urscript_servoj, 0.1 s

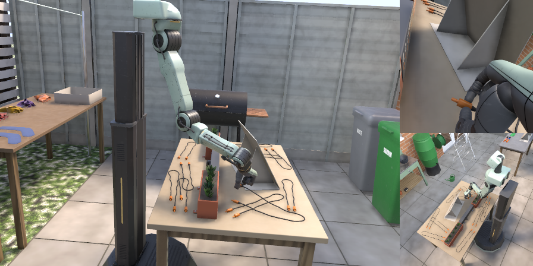R joints 29 17 61 38 -89 -88, 509 -94 43, -17 11 -98, 51 86 0, 3, tips 23 40 128, 24 69 131, 8 53 76, -14 51 68. Torso joints 831. Base. Camera 510 -1656 803, -14 95 -30, 99 16 5
servoj([0.5047, 0.2992, 1.0713, 0.6550, -1.5566, -1.5444])
rq_move(249)
set_thumb([0.023, 0.040, 0.128])
set_index([0.024, 0.069, 0.131])
set_middle([0.008, 0.053, 0.076])
set_ring([-0.014, 0.051, 0.068])
set_torso([0.831])
set_base([0.000, 0.000, 0.0000])

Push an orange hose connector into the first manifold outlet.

servoj([0.4134, 0.2363, 1.1669, 0.6268, -1.6676, -1.6503])
rq_move(255)
set_thumb([0.023, 0.045, 0.126])
set_index([0.025, 0.064, 0.128])
set_ring([-0.014, 0.052, 0.067])
set_base([0.000, 0.000, -0.0001])
